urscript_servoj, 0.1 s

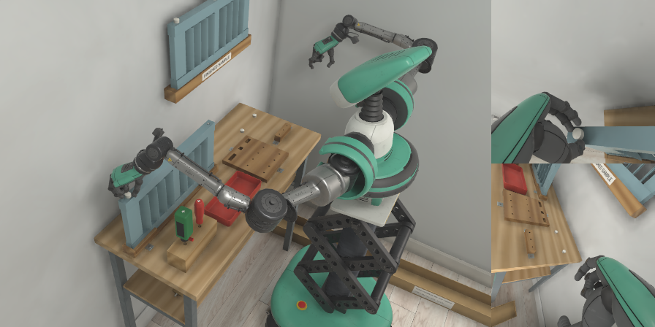R joints 48 109 -39 97 -45 68 123, 402 -479 228, 1 -1 -100, 70 71 0, 41, tips 16 9 116, 15 85 118, 6 43 74, -9 40 66, -21 39 59. L joints 103 74 -76 71 68 -74 26, 568 581 261, 2 2 -100, -87 -50 -2, 20, tips 15 -28 124, 24 -64 126, 6 -62 125, -10 -42 58, -22 -41 52. Torso joints 238. Base. Camera -174 1272 1291, 34 -65 -68, -86 -50 6
servoj([0.8377, 1.9078, -0.6843, 1.6921, -0.7928, 1.1896, 2.1497]) # right
rq_move(147) # right
set_thumb([0.016, 0.009, 0.116]) # right
set_index([0.015, 0.085, 0.118]) # right
set_middle([0.006, 0.043, 0.074]) # right
set_ring([-0.009, 0.040, 0.066]) # right
set_little([-0.021, 0.039, 0.059]) # right
servoj([1.7988, 1.2862, -1.3342, 1.2456, 1.1853, -1.2903, 0.4615]) # left
rq_move(202) # left
set_thumb([0.015, -0.028, 0.124]) # left
set_index([0.024, -0.064, 0.126]) # left
set_middle([0.006, -0.062, 0.125]) # left
set_ring([-0.010, -0.042, 0.058]) # left
set_little([-0.022, -0.041, 0.052]) # left
set_torso([0.238])
set_base([0.000, 0.000, 0.0000])

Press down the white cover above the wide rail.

rq_move(148) # right
set_thumb([0.015, 0.009, 0.116]) # right
set_ring([-0.009, 0.041, 0.066]) # right
servoj([1.8062, 1.2800, -1.3289, 1.2385, 1.1828, -1.3013, 0.4565]) # left
rq_move(191) # left
set_thumb([0.014, -0.027, 0.124]) # left
set_index([0.023, -0.067, 0.126]) # left
set_middle([0.006, -0.066, 0.125]) # left
set_ring([-0.010, -0.040, 0.064]) # left
set_little([-0.022, -0.040, 0.056]) # left
set_base([0.000, 0.000, 0.0001])
